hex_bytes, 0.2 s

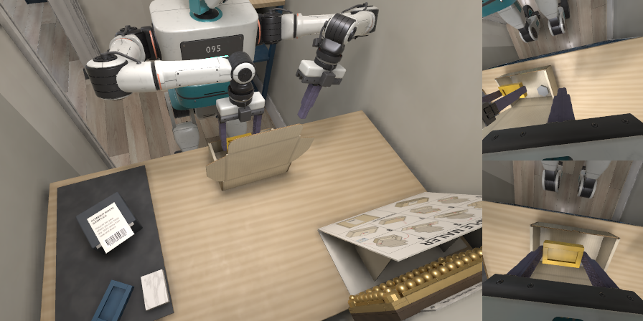R 33 649 491, 4 99 -13, 94 1 33, 94. L 233 588 569, -15 96 -22, 95 20 25, 0. Base. Camera 751, 5 84 54, 100 -6 0

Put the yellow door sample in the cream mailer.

86AA6080B800800800570800800800800800800FFF800800800
